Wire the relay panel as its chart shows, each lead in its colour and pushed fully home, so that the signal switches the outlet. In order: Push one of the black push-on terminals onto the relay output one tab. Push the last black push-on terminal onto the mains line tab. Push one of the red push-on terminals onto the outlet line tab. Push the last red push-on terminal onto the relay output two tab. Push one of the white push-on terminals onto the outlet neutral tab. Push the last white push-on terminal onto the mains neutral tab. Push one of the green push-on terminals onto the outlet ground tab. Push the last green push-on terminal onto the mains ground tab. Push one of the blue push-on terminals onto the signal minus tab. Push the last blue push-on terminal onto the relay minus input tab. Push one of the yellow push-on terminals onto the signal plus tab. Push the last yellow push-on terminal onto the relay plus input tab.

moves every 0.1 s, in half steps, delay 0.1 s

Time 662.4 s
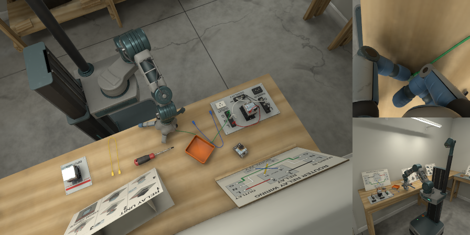C568 R465787348487599502486500401010t500486628i476500605m500515628r369500631e447679399

R499502498i500500498
Rt500503502i500500498m500498501
Rt500503501
Rt500503501i500500498m500498500
Rt500503501m500498500
Rt500503501i500500498
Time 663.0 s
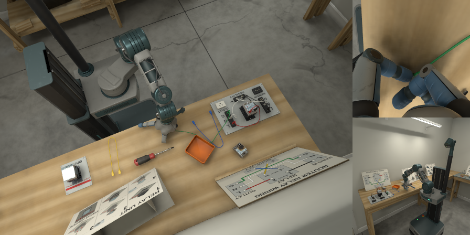C568 R465786348488599501486500401004t500491629i476500602m500514629r369500631e447679399

Rt500503501m500498500
Ri500500498
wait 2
Ri501500498
hold
Rm500497499
hold
R499504498
R499500498
R499492498
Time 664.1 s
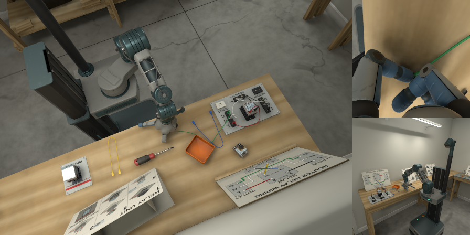C568 R465786349488599501486500401003t500492631i477500598m500514630r369500631e447679400

R499482498
R500474500t500501500m500498499
R500472500
R502476499m500498500
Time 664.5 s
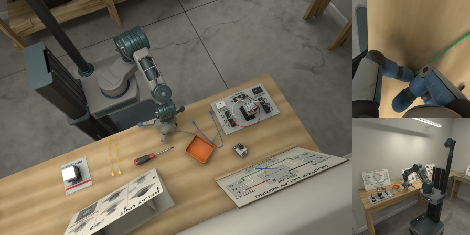C568 R465783348487599501486500401001t500493631i477500598m500513630r369500631e447678401

R500484500t500502500
R500492500
hold
hold
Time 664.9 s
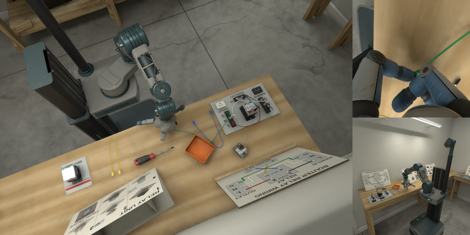C568 R465779348487599501486500401001t500493633i477500598m500513632r369500631e446676402

hold
Rt500505502m500497501
hold
hold
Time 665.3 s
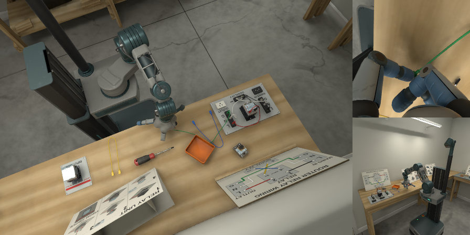C568 R465779348487599502486500401000t500494635i477500598m500513633r369500631e446676402

Rt500503497m500495497
hold
hold
hold
